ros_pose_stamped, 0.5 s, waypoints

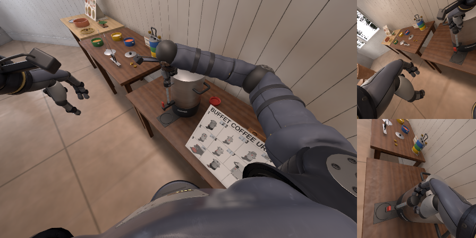R 606 -100 1038, 0 -1 -100, 98 -22 0, 19, tips 4 30 123, 25 67 126, 6 62 124, -11 43 56, -22 42 51. L 430 199 1162, 0 0 -100, -99 11 0, 47, tips 15 -16 125, 24 -78 126, 6 -78 126, -10 -40 66, -21 -39 59. Base. Camera 119 -21 1429, 54 -15 -83, -27 -96 0
right_pose: {position: {x: 0.6057, y: -0.1003, z: 1.0382}, orientation: {x: 0.780, y: 0.625, z: -0.001, w: 0.003}}
right_gripper: {position: 0.0190}
right_thumb: {thumb_x: 0.0044, thumb_y: 0.0303, thumb_z: 0.1228}
right_index: {index_x: 0.0250, index_y: 0.0667, index_z: 0.1255}
right_middle: {middle_x: 0.0060, middle_y: 0.0619, middle_z: 0.1235}
right_ring: {ring_x: -0.0105, ring_y: 0.0432, ring_z: 0.0561}
right_little: {little_x: -0.0221, little_y: 0.0418, little_z: 0.0511}
left_pose: {position: {x: 0.4304, y: 0.1990, z: 1.1624}, orientation: {x: 0.669, y: -0.744, z: 0.001, w: 0.000}}
left_gripper: {position: 0.0468}
left_thumb: {thumb_x: 0.0149, thumb_y: -0.0159, thumb_z: 0.1246}
left_index: {index_x: 0.0241, index_y: -0.0776, index_z: 0.1259}
left_middle: {middle_x: 0.0063, middle_y: -0.0778, middle_z: 0.1257}
left_ring: {ring_x: -0.0100, ring_y: -0.0398, ring_z: 0.0662}
left_little: {little_x: -0.0213, little_y: -0.0386, little_z: 0.0591}
base: {forward: 0.0000, left: 0.0000, turn_left: 0.000}

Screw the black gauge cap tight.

right_pose: {position: {x: 0.6054, y: -0.0968, z: 1.0386}, orientation: {x: 0.779, y: 0.627, z: 0.000, w: 0.001}}
right_gripper: {position: 0.0383}
right_thumb: {thumb_x: 0.0163, thumb_y: 0.0189, thumb_z: 0.1241}
right_index: {index_x: 0.0240, index_y: 0.0725, index_z: 0.1255}
right_middle: {middle_x: 0.0059, middle_y: 0.0734, middle_z: 0.1247}
right_ring: {ring_x: -0.0104, ring_y: 0.0405, ring_z: 0.0638}
right_little: {little_x: -0.0209, little_y: 0.0393, little_z: 0.0575}
left_pose: {position: {x: 0.4302, y: 0.1998, z: 1.1623}, orientation: {x: 0.669, y: -0.744, z: 0.001, w: 0.000}}
left_thumb: {thumb_x: 0.0150, thumb_y: -0.0156, thumb_z: 0.1246}
left_index: {index_x: 0.0237, index_y: -0.0781, index_z: 0.1259}
left_middle: {middle_x: 0.0063, middle_y: -0.0783, middle_z: 0.1257}
left_ring: {ring_x: -0.0100, ring_y: -0.0398, ring_z: 0.0664}
left_little: {little_x: -0.0211, little_y: -0.0386, little_z: 0.0591}
